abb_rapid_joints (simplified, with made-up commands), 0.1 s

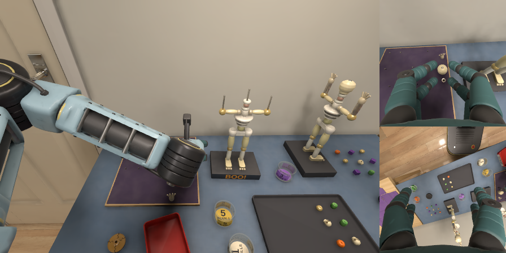R joints 163 45 -126 85 -45 115 124, 381 -281 377, 0 0 -100, 0 100 0, 112, tips 19 -66 131, 19 66 131, -19 66 131, -19 -66 131. L joints 117 42 -118 132 -132 85 22, 499 163 104, 76 21 -62, 27 -96 0, 19, tips 19 18 131, 19 -18 131, -19 -18 131, -19 18 131. Torso joints 527. Base. Head 20 37. Camera 135 29 481, 75 27 -61, 34 -94 0
T_ROB_R: MoveAbsJ [163.0,45.1,-126.3,85.4,-44.8,115.2,124.3], v10, fine, tool0;
T_ROB_R: g_MoveTo 111.7;
T_ROB_R: Set_thumb [18.6,-65.9,131.1];
T_ROB_R: Set_index [18.6,65.7,131.2];
T_ROB_R: Set_middle [-18.6,65.7,131.2];
T_ROB_R: Set_ring [-18.6,-65.7,131.2];
T_ROB_L: MoveAbsJ [116.8,41.6,-118.4,132.4,-132.5,85.1,22.3], v10, fine, tool0;
T_ROB_L: g_MoveTo 19.4;
T_ROB_L: Set_thumb [18.6,18.0,130.9];
T_ROB_L: Set_index [18.6,-17.6,131.2];
T_ROB_L: Set_middle [-18.6,-17.7,131.0];
T_ROB_L: Set_ring [-18.6,17.6,130.9];
Set_torso [526.7];
Set_base [0.0,0.0,0.0];
Set_head [19.8,37.2];

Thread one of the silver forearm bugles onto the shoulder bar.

T_ROB_R: MoveAbsJ [163.0,45.2,-126.3,85.4,-44.7,115.3,124.3], v10, fine, tool0;
T_ROB_L: MoveAbsJ [112.6,39.9,-120.9,129.2,-137.6,82.8,24.2], v200, fine, tool0;
T_ROB_L: g_MoveTo 19.6;
T_ROB_L: Set_thumb [18.6,18.2,131.0];
T_ROB_L: Set_index [18.6,-17.5,130.6];
T_ROB_L: Set_middle [-18.6,-17.5,130.7];
T_ROB_L: Set_ring [-18.6,17.4,130.6];
Set_base [0.0,-0.1,0.0];
